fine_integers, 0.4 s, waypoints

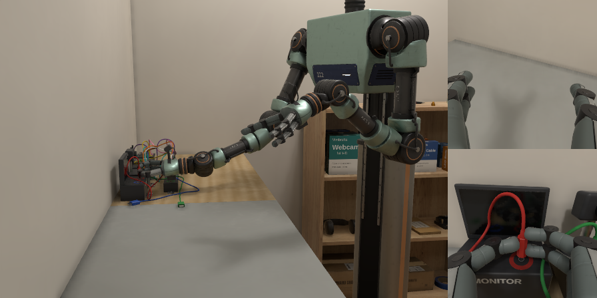R 714 -327 883, 94 -34 -8, -34 -94 9, 4, tips 0 -11 128, 12 10 130, -12 10 130. L 531 236 1071, 91 0 -41, 0 -100 0, 126, tips 0 75 145, 12 -74 147, -12 -74 147. Base. Camera 1072 1213 1228, -40 -90 -17, -91 41 -1
71406,-32729,88339,20896,-2747,19057,425,0,-1145,12836,1151,1007,13050,-1152,974,13044,53142,23630,107070,26389,42,17010,12610,0,7512,14545,1151,-7406,14654,-1151,-7406,14654,0,0,0

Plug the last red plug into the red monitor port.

71372,-32762,87794,20937,-2736,19033,0,0,677,11466,1152,-670,11989,-1152,-797,11950,53166,23579,107067,26397,44,16999,12610,0,7515,14544,1151,-7410,14652,-1151,-7410,14652,-5,-4,0
